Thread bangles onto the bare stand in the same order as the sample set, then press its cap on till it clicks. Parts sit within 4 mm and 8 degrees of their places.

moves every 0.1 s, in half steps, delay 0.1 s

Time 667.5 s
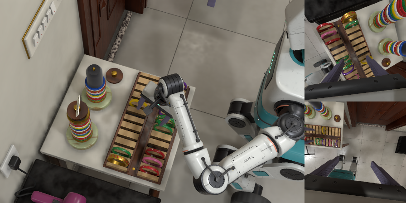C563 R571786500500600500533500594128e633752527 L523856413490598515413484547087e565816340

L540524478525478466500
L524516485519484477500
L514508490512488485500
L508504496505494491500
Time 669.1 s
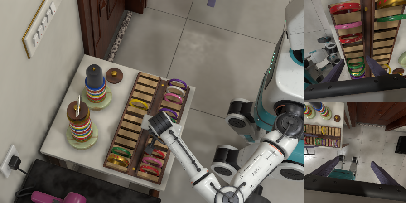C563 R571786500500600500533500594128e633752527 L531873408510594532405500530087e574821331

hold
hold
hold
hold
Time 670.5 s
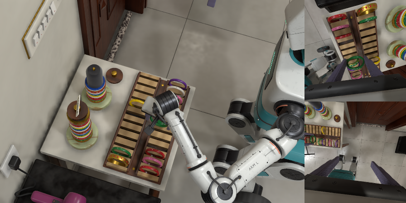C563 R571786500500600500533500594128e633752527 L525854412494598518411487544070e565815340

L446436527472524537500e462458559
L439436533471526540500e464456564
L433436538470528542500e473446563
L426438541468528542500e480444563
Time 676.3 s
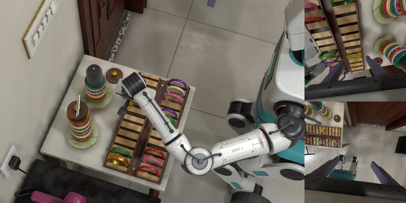C563 R571786500500600500533500594128e633753526 L509861433509594532405499531087e553822361

L502502501503498497500
L500502500501500498500
hold
L500500500
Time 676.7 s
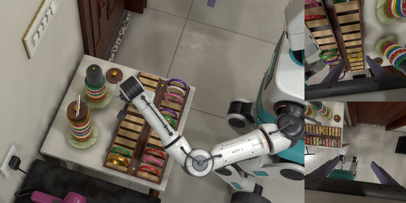C563 R571786500500600500533500594128e633753526 L509861433510594533404500530087e553822361

hold
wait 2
L500518500
L500538500e503508492
L501548498
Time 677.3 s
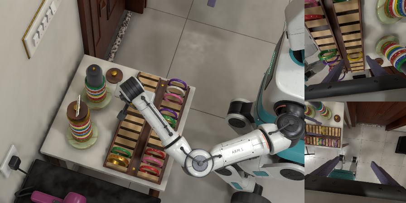C563 R571786500500600500533500594128e633752526 L509865433510594533405500530087e554823360

L501546498
L500536500
L498522499500500500474
hold
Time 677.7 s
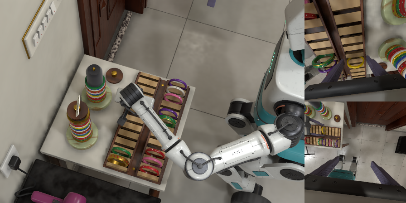C563 R571786500500600500533500594128e633752526 L509873433510594533405500530087e554826359

L500502500
hold
hold
hold
L501482498
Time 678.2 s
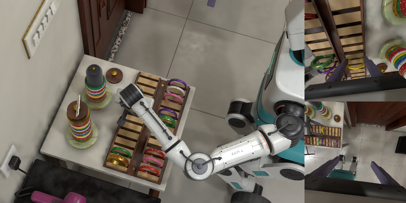C563 R571786500500600500533500594128e633752526 L509873433510594533405500530070e554826359

L501462498499500502500
L497452501492506510500
L493454502484514520500
L489452502477520528500
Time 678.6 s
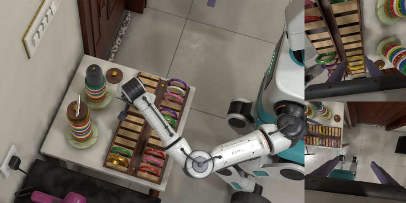C563 R571786500500600500533500594128e633752526 L508864433504596527406495535070e553822361

L486446503473524533500
L482440504472528537500
L478438507471528539500
L472434507471528539500
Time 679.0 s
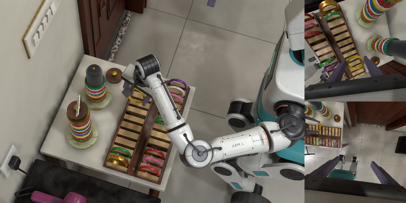C563 R571786500500600500533500594128e633752526 L504851434481598508419480555070e551813367

L468430507469526538500e497450533
L461426509469526538500e499450532
L455426513471528539500e502454530
L448432515471528540500
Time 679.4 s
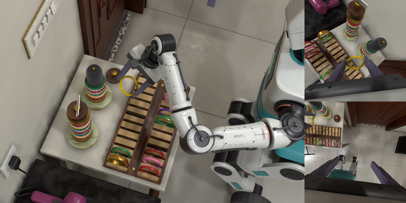C563 R571786500500600500533500594128e633752527 L496836436455589493439475575070e551802374

L441436517470528542500
L436444519467528544500
L431456522467530544500
L428472523469530544500
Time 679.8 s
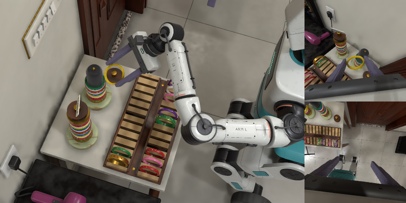C563 R571786500500600500533500594128e633752526 L482824440427567487465480592070e552798379

L432488524469530544500
L444508525471528539500
L458518523476526532500
L474518514484520522500
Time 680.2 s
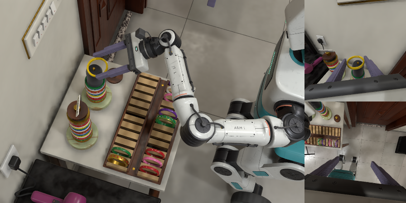C563 R571786500500600500533500594128e633752527 L470823445409541492489495599070e551801378

L487514508489512513500
L494508504494506506500
L497504501497504503500
hold
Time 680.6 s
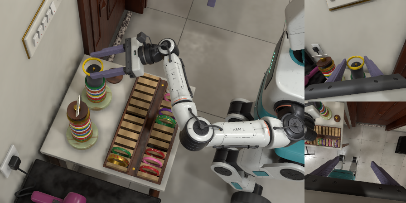C563 R571786500500600500533500594128e633752527 L468825446406534496496500600070e551803376

L500502500
hold
L500500500
hold
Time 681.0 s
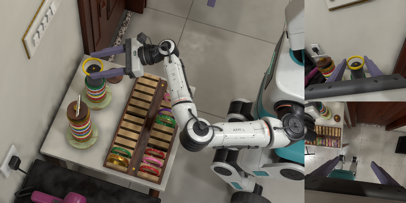C563 R571786500500600500533500594128e633752527 L468825446406534496496500600070e551803376

hold
hold
L501498498
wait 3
L502512501
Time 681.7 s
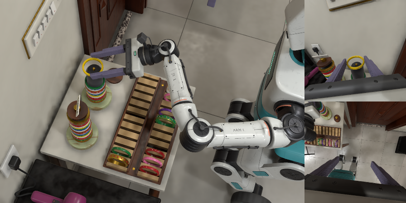C563 R571786500500600500533500594128e633752527 L468825446406534496496500600070e551803376

L504526501e499502504
L502540501
L502548501
L500556500
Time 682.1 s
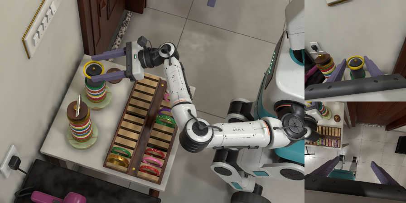C563 R571786500500600500533500594128e633752527 L468833446406534496496500600070e550805376

L500558500
L500548500
L500538500
L500528500
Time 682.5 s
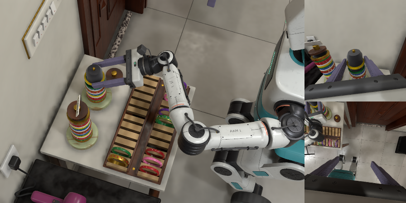C563 R571786500500600500533500594128e633752527 L468844446406534496496500600070e550811376

L500516500500498500517
L500506500
L500502500
hold
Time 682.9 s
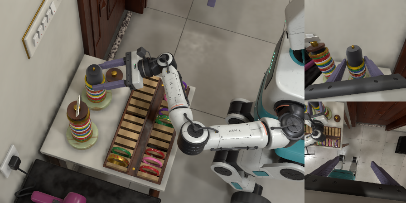C563 R571786500500600500533500594128e633752527 L468846446406534495495500600070e549812377

hold
hold
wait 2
L516498502505496493500
L535494502510488484500
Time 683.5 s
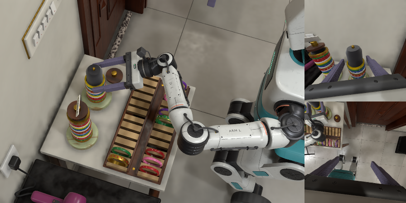C563 R571786500500600500533500594128e633752527 L468846446406535495494499600087e549811377

L549492505518482474500
L556494503522478468500
L565498502527474465500
L574502501531472462500
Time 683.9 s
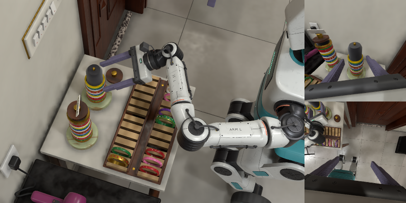C563 R571786500500600500533500594128e633752527 L480845446417554489479488597087e549809380

L583506500532470458500e500490511
L587510500532468458500e501494504
L592514499532468458500e501492496
L596520499533468456500e504482482
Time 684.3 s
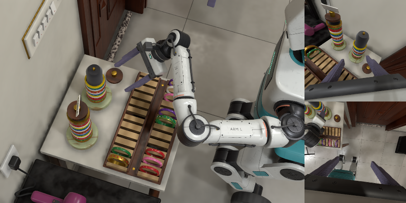C563 R571786500500600500533500594128e633752527 L498846447439579489453475585087e549807381

L600522500535468457500e506482470
L602526501535468457500e504504465
L597532501533468455500e503524463
L595534502533468455500
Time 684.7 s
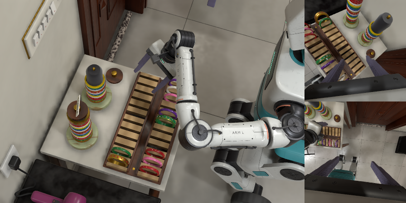C563 R571786500500600500533500594128e633752527 L520851447468595501427475564087e550808374

L589534502533470455500
L580534501533470455500
L563530502529472460500
L545524504522478468500
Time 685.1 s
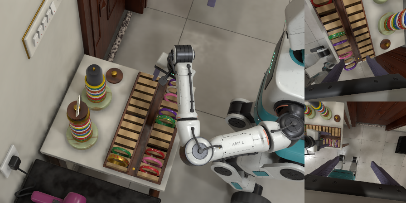C563 R571786500500600500533500594128e633752526 L538858447497598521409489541087e553817362

L529516502516486478500
L516510502512490485500
L506506500505494491500
L502504501502498494500
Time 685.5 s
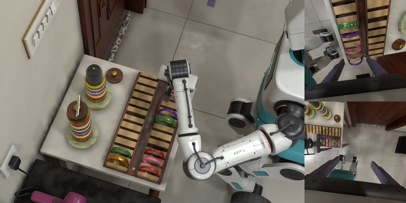C563 R571786500500600500533500594128e633752526 L544861448509594532405499530087e555821357

hold
hold
hold
L500518500
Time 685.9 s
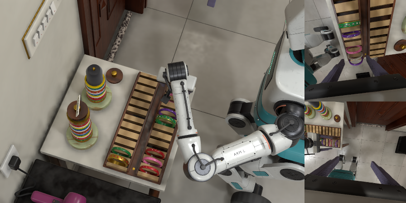C563 R571786500500600500533500594128e633752526 L544861448510594532405500530087e555822357

L500538500
L500550500
L500550500
L500538500
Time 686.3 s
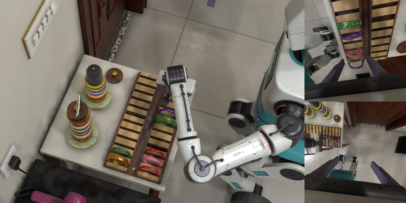C563 R571786500500600500533500594128e633752526 L544869448510594532405500530087e556826356

L500522500502500501474
L500510500
hold
hold
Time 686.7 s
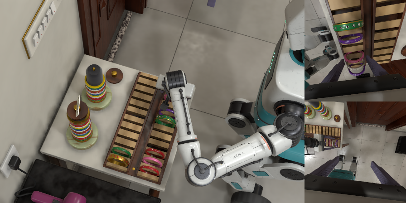C563 R571786500500600500533500594128e633752526 L544874448510594533405500530087e556827355

hold
hold
hold
hold
L500480500e498482499
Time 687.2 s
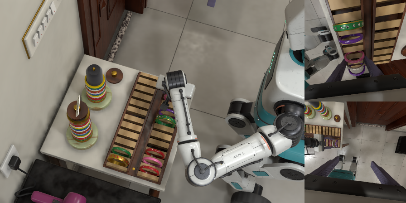C563 R571786500500600500533500594128e633752526 L544874448510594533405500530070e556827355

L500460500497500501500e494472504
L492448504494502506500e487470523
L482442508487506512500
L468438507480510520500
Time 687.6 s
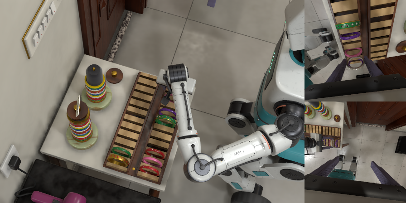C563 R571786500500600500533500594128e633752527 L542863449506596528405497532070e554820360

L456436503475516527500
L442434501473520533500
L432434501470524536500e494424559
L422434499466526541500e505406551
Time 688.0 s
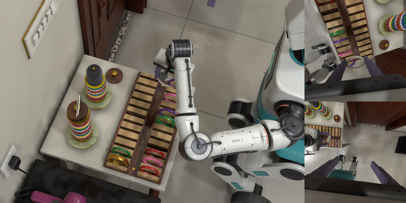C563 R571786500500600500533500594128e633752527 L530849449487599509413484548070e551807373

L412432496465528543500e513408545
L405432493465530543500e515430541
L398434493467532544500
L398440493467532544500
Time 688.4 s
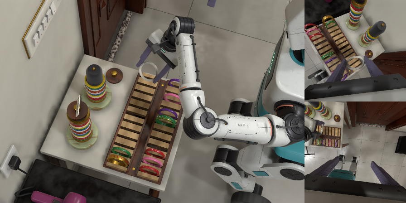C563 R571786500500600500533500594128e633752527 L510834448457590490433475570070e553791383

L400446494467532544500
L402456494467532545500
L407464494467532544500
L414474497468534542500
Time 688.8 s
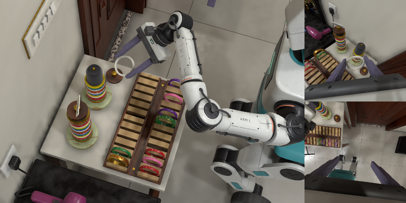C563 R571786500500600500533500594128e633752527 L489824446428568484460479589070e554788385

L420482497469534540500
L429496498472530537500
L439508499477528530500
L453516500482522521500
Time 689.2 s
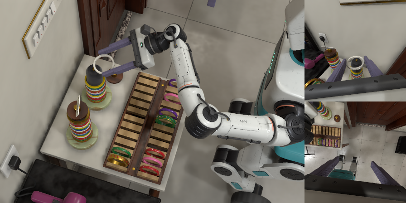C563 R571786500500600500533500594128e633752527 L473822446410543490485492599070e554791380

L468518501486516516500
L480516501490510509500
L489512502494508504500
L494506500497504503500
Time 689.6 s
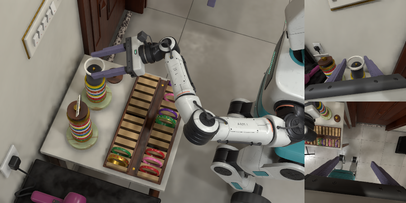C563 R571786500500600500533500594128e633752527 L468825446406535495495499600070e553794378

L498504499499502502500
hold
hold
L498514499
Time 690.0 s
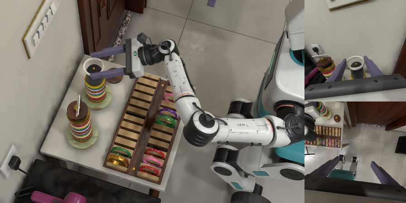C563 R571786500500600500533500594128e633752527 L468825446406534496495500600070e553794377

L498530499
L498552499
L500564500
L500560500
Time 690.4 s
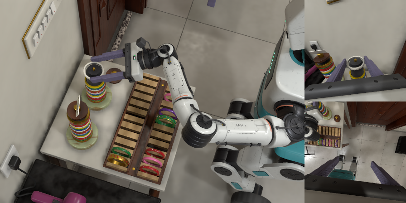C563 R571786500500600500533500594128e633752527 L467836446406534496495500600070e551799378

L502548501
L502534501
L500522500500500500517
L500510500
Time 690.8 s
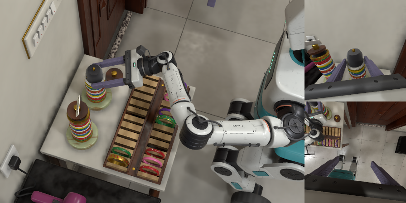C563 R571786500500600500533500594128e633752527 L468844446406534496495500600070e550803378

hold
hold
hold
hold
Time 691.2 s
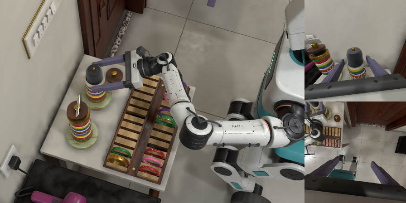C563 R571786500500600500533500594128e633752527 L468844446406534496495500600087e550803378

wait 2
L519498500502496494500
L538496501507492488500
L552496497514488479500e505478498
L559502489518484473500
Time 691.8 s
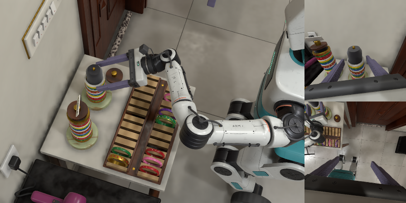C563 R571786500500600500533500594128e633752527 L475843446410543493490495599087e551801378

L563508474523478466500
L561514460525474460500
L560518445528470459500
L560522434528468457500
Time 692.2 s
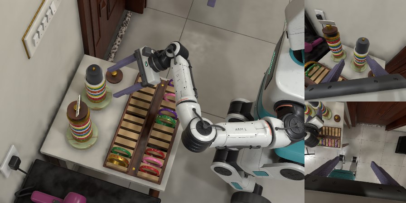C563 R571786500500600500533500594128e633752527 L488846438427567488469482593087e552799372

L559524425531466456500
L559524419531466454500
L559524413531466456500
L560522411531466456500e537514414
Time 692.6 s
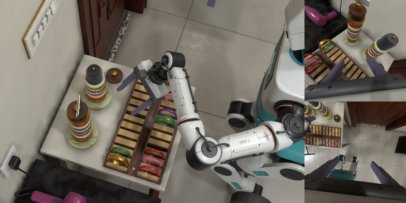C563 R571786500500600500533500594128e633752527 L501851421455589492441477577087e557803356

L560522411533466456500
L559522413533466456500
L556522414531466456500
L551522418529468460500
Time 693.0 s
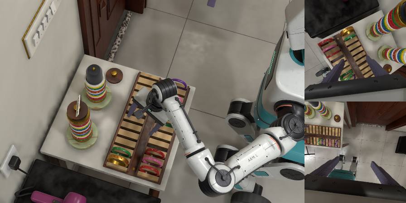C563 R571786500500600500533500594128e633752527 L514855402485599508417483554087e567808338

L545520429528472463500
L538520437527476467500
L528518451521480476500
L521516465515486482500
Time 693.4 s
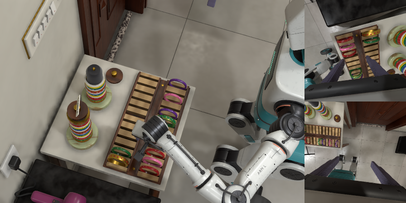C563 R571786500500600500533500594128e633752527 L522859388505596527406495535087e578813327

L512510479509490488500
L507506488505494491500
L505504493
L501504496501498498500
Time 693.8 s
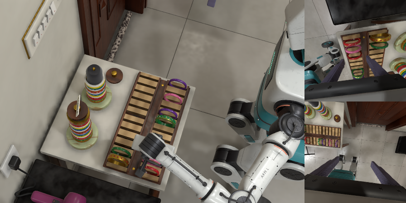C563 R571786500500600500533500594128e633752527 L524861385510594532405500530087e580814325

hold
hold
hold
L500510500
L502524501
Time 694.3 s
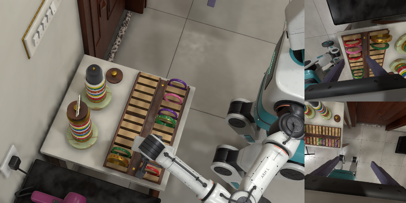C563 R571786500500600500533500594128e633752527 L524861385510594532404500529087e580814325

L501538498
L501544498
L500540500
L499530502
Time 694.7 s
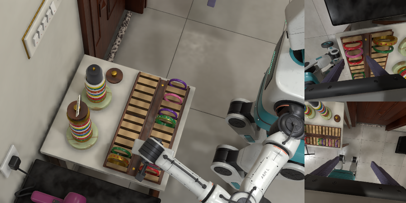C563 R571786500500600500533500594128e633752527 L524870385510594532404500530087e581816324

L500520500
L500514500502500501474
hold
L500502500500500500500
